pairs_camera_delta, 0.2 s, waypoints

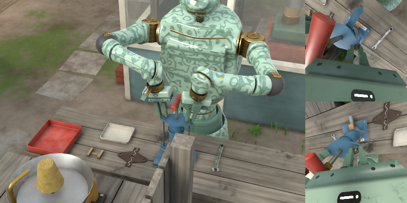R 42 48 1714, 22 81 54, -92 0 38, 16. L 151 68 1682, -17 74 65, 99 12 12, 14. Base. Camera 1316, -2 -80 -60

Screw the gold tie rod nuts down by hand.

R: position x=+1 y=+0 z=-1 rotation rx=+2.0 ry=+7.9 rz=+5.3 grip=-16 | L: position x=+0 y=+0 z=+0 rotation rx=-3.2 ry=+14.1 rz=+13.0 grip=-14 | base forward=+0 left=+0 turn_left=+0.0
